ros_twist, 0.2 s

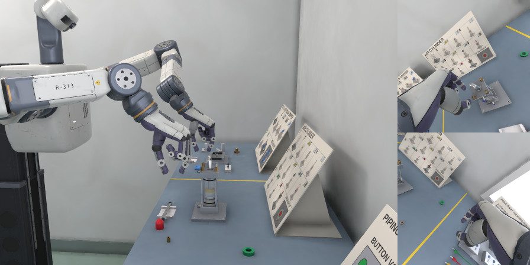R 500 -370 273, 0 0 -100, 98 17 0, 12, tips 15 28 124, 16 66 126, 7 44 74, -10 40 66, -22 39 60. L 536 19 223, 0 0 -100, -99 -11 0, 14, tips 15 -27 124, 15 -67 126, 7 -44 74, -10 -40 66, -22 -39 59. Base. Camera 629 -1146 517, -9 98 -20, 100 9 -1

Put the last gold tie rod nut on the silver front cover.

right_twist: {linear: {x: 0.000, y: 0.000, z: 0.000}, angular: {x: 0.00, y: 0.00, z: 0.00}}
right_gripper: {position: 0.012}
right_thumb: {thumb_x: 0.000, thumb_y: 0.000, thumb_z: 0.000}
right_index: {index_x: 0.000, index_y: 0.000, index_z: 0.000}
right_middle: {middle_x: 0.000, middle_y: 0.000, middle_z: 0.000}
right_ring: {ring_x: 0.000, ring_y: 0.000, ring_z: 0.000}
right_little: {little_x: 0.000, little_y: 0.000, little_z: 0.000}
left_twist: {linear: {x: -0.041, y: -0.110, z: 0.031}, angular: {x: 0.00, y: 0.00, z: -0.23}}
left_gripper: {position: 0.014}
left_thumb: {thumb_x: 0.000, thumb_y: 0.000, thumb_z: 0.000}
left_index: {index_x: 0.000, index_y: 0.000, index_z: 0.000}
left_middle: {middle_x: 0.000, middle_y: 0.000, middle_z: 0.000}
left_ring: {ring_x: 0.000, ring_y: 0.000, ring_z: 0.000}
left_little: {little_x: 0.000, little_y: 0.000, little_z: 0.000}
cmd_vel: {linear: {x: 0.000, y: 0.000}, angular: {z: 0.00}}
